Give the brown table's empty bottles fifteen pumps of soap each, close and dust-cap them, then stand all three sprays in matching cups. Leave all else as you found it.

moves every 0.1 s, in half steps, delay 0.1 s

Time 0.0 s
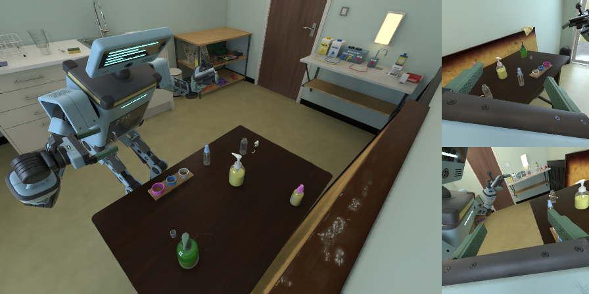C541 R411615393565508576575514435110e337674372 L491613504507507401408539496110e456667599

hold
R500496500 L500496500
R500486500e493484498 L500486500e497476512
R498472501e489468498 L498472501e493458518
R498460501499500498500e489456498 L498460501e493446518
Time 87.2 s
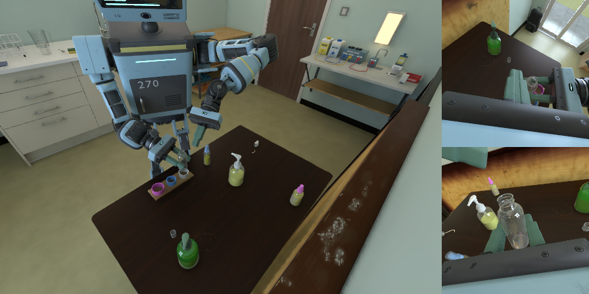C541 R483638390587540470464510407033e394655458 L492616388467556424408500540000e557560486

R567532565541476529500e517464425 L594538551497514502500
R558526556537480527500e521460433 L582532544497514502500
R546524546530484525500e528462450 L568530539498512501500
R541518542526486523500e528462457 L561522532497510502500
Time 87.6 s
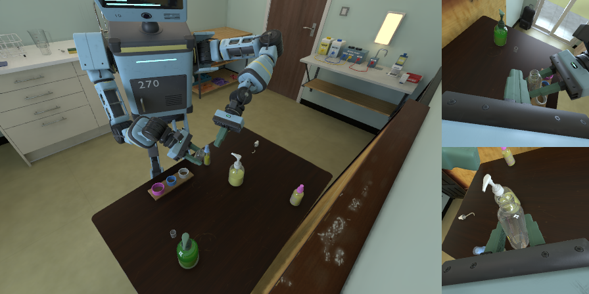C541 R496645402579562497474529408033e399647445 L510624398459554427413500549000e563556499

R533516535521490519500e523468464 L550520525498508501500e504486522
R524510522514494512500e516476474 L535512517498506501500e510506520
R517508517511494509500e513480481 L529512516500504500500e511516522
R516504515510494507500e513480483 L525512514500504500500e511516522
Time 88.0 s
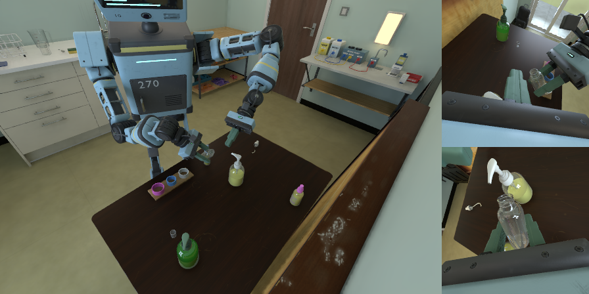C541 R502647408571570510476538410033e403641438 L519627403455553428415499553000e565556504

R516506515509496509500e517480490 L524510512
R517508517510496510500e522482494 L524510512498504501500
R517506517510494510500e521482492 L524508512498504501500e509516519
R516508518510494510500e519480489 L525512514500504500500e510518520
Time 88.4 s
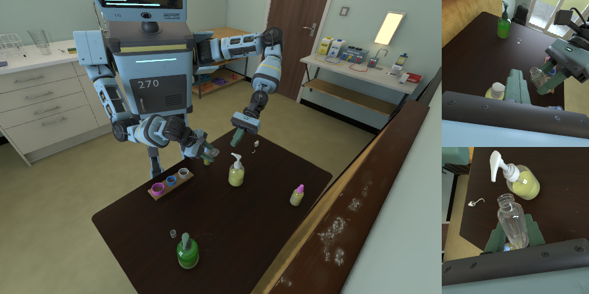C541 R505649412565574518477543413033e407637436 L525630406452552429417499555000e567559508

R526510526516492515500e529462482 L540514521497506500500e512524531
R538516539524490522500e547438476 L560522531496510501500e517540544
R538514539522490524500e550438481 L558524532497510502500e516544543
R526510526515492517500e537454490 L542516524498506501500e510534530
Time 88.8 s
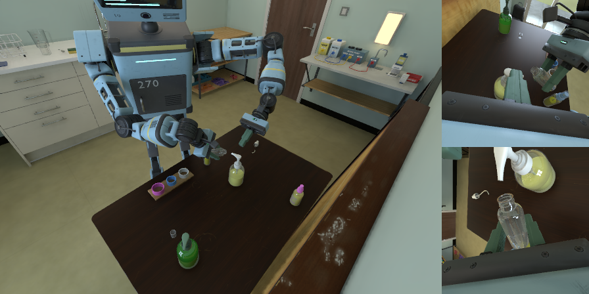C541 R513652419552578534476551418033e416626432 L535634412448550431420500560000e570567516

R511506515509496509500e522476496 L521508512
R502498503
hold
hold
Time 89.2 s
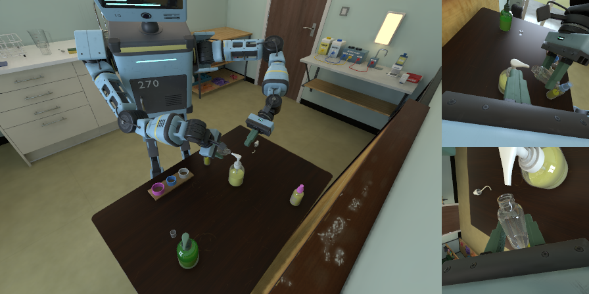C541 R514652421549579538475554419033e419623432 L538634413447550432421500561000e570569518

hold
L500500500
hold
L497500500
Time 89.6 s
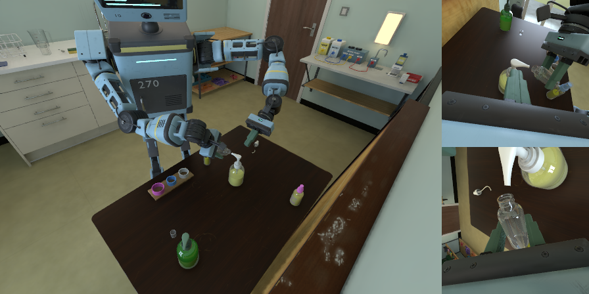C541 R514652421549579537475554419033e419623432 L538635413447550432421500561000e570569518

hold
L499500498
hold
hold
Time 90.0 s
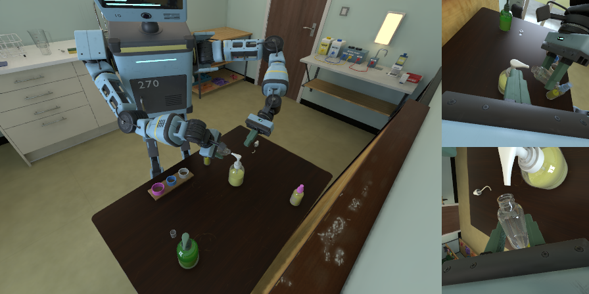C541 R514652421549579537475554419033e419623432 L538635413447550432421500561000e570569518

R503500498 L493502490
R508500494e504484492 L486506478e499516481
R513500491e509476489 L477510465e498524470
R513500488e511474492 L474510457
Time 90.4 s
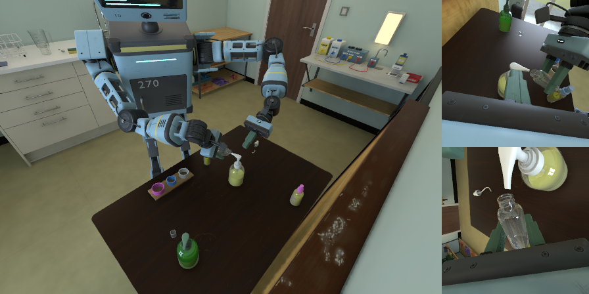C541 R516652420549579537475554419033e420620431 L535636408447550432421500561000e570571514

R511500492500498500500e512482496 L475508462
R508498494e510488500 L482506471
Re506496501 L491512487
R502498499 L498510497
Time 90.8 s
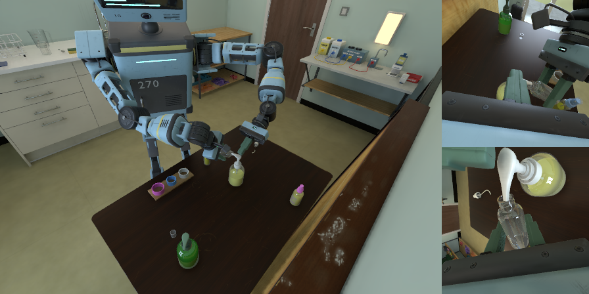C541 R517652418548579538476554419033e422617430 L530638402447550432421500561000e569573507

R500502500 L501514502
R500504500 L501512502
R500506500 L500512500
L502516499
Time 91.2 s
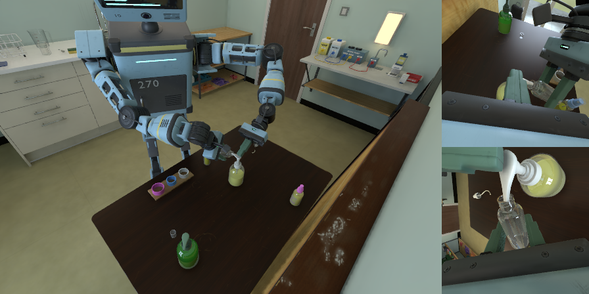C541 R517653418548579538476554419033e422617430 L530639402447550431421500561000e569575507

R502504499
hold
hold
hold
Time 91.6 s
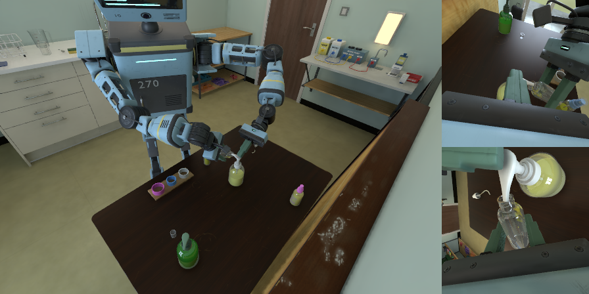C541 R517654418548579538476554419033e422617431 L531640402447549431421501561000e569576507

hold
R500498497
hold
R500500497
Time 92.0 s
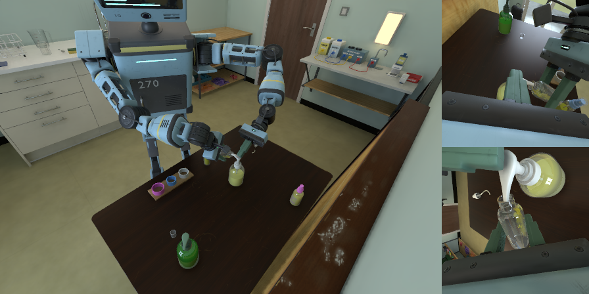C541 R517653418548579538476554419033e422617430 L531640402447549431421501561000e569576507

hold
hold
hold
hold
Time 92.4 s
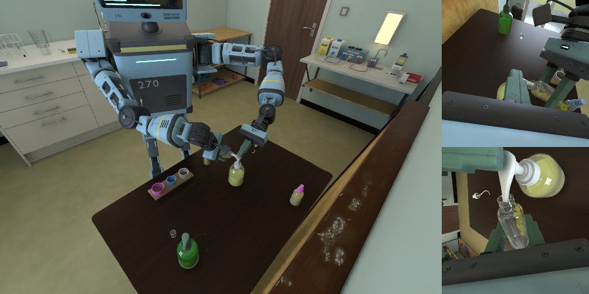C541 R517653418548579538476554419033e422617430 L531640402447549431421501561000e569576507

hold
hold
hold
hold
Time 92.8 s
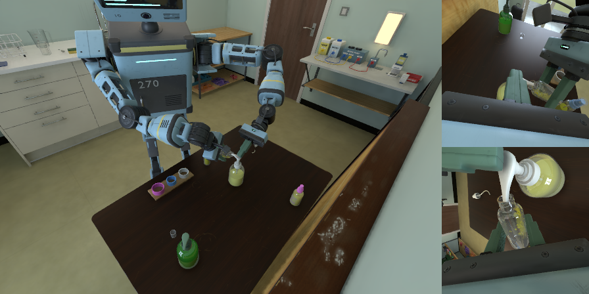C541 R517653418548579538476554419033e422617430 L531640402447549431421501561000e569576507

hold
hold
hold
hold
